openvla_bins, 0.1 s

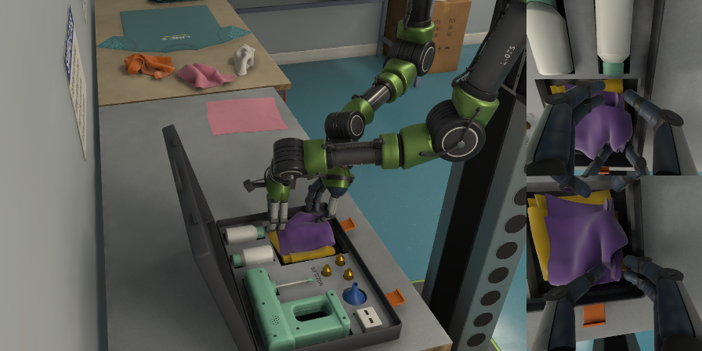R 136 95 1352, -36 77 53, -26 -63 73, 26, tips 0 -22 145, 12 21 147, -12 21 146. L 25 116 1322, -10 85 52, -17 -53 83, 26, tips 0 22 145, 12 -21 146, -12 -21 146. Base. Camera 884, 0 -83 -56

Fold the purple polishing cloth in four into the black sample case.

128 124 125 128 128 128 54 128 128 128 128 128 128 128 128 128 128 124 126 128 128 128 52 128 128 128 128 128 128 128 128 128 128 128 128
